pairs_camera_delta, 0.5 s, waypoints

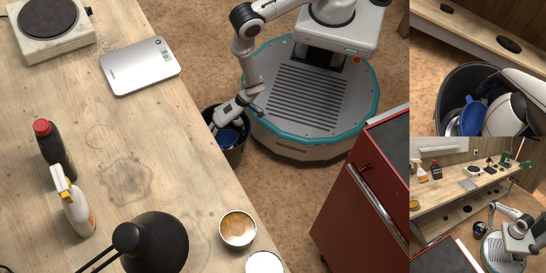R 99 4 2246, 6 63 78, -95 27 -14, 118, tips 21 -3 177, 34 136 178, 9 136 178, -14 57 94, -30 55 85. Camera 2148, -1 -50 -86

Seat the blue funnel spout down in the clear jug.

position x=-1 y=+4 z=+9 grip=+3 thumb thumb_x=+0 thumb_y=-1 thumb_z=+0 index index_x=+0 index_y=+1 index_z=+0 middle middle_x=+0 middle_y=+2 middle_z=+0 ring ring_x=+0 ring_y=+0 ring_z=+0 little little_x=+0 little_y=+0 little_z=+0
